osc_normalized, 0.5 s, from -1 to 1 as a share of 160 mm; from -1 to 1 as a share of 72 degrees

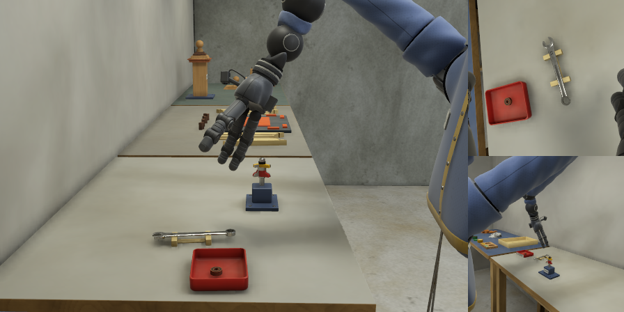R 646 150 186, 48 31 -82, -9 -91 -40, 152, tips 0 -92 177, 15 90 178, -15 91 178. Base. Camera 447 1230 440, 15 -96 -23, -99 -15 -1

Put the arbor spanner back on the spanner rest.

done
